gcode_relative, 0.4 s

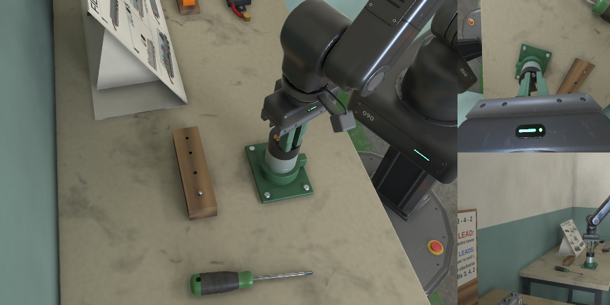R 402 -92 124, 0 0 -100, 99 -14 0, 11. Camera 803 160 731, -41 -41 -82, -74 67 4

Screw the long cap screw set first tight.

G91 G1 X0.2 Y-0.6 Z-0.9 A0.0 B0.0 C50.7 S11.5
